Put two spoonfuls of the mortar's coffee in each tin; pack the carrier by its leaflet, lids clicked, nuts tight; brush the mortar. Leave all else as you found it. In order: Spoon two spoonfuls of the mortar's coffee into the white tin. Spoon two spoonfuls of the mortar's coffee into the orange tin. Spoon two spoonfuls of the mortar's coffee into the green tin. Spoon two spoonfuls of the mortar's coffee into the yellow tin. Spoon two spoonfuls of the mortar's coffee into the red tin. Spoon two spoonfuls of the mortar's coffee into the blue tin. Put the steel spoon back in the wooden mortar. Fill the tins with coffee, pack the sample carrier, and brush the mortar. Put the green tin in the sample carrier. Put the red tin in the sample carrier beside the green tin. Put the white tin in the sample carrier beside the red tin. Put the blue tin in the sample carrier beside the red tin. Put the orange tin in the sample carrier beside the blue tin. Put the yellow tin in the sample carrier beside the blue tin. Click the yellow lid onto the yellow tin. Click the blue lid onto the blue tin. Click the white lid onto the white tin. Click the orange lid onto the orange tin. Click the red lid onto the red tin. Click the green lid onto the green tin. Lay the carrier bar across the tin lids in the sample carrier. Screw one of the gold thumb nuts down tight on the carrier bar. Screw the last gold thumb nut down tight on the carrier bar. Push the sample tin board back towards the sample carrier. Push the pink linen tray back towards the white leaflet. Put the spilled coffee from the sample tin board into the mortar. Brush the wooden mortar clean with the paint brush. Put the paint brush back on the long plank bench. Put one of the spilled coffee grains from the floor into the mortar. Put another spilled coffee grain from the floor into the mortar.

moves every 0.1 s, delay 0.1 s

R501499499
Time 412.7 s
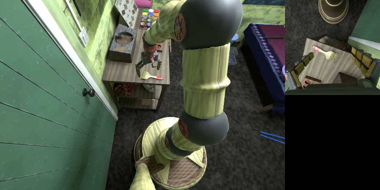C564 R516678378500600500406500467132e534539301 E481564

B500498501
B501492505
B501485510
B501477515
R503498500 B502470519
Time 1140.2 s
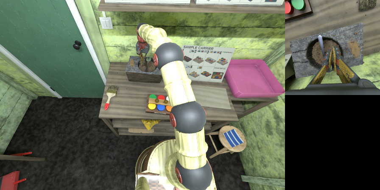C560 R507687432500600500405500532004e530584334 E502560

R501500500500500500520
R501499499
hold
hold
hold
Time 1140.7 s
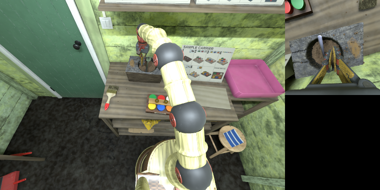C560 R507687432500600500405500532004e530585334 E502560

hold
hold
hold
hold
hold
hold
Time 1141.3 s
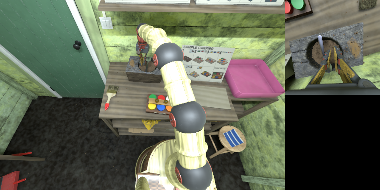C560 R507688432500600500405500532018e530585334 E502560

hold
hold
R500493497
R499487494
R490491479
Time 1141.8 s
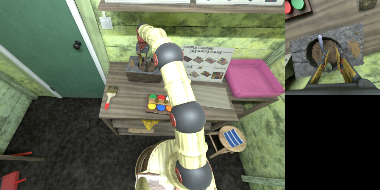C560 R506686432500600500405500532024e530583333 E502560

R478501458
R471509447
R470511447
R472518455
R472526464
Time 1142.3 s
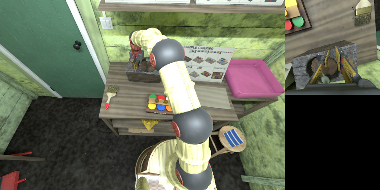C560 R493690410500600501405500532024e523571320 E502560

R471535475
R470542483
R470548489
R470550493
R478543495
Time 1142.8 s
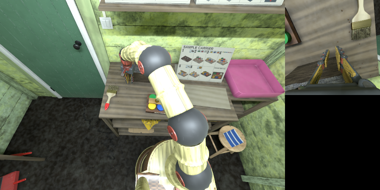C560 R476713399501600499405501532024e512583323 E502560

R488531497
R496520499
R500514499
R501508499
hold
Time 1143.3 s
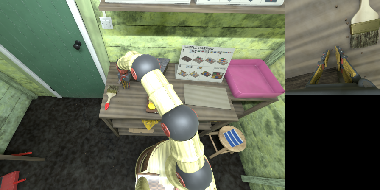C560 R471727399500600499405501532024e509591326 E502560

hold
R501501499500500500490
R501501499500500501490
R501501499500500501490
hold
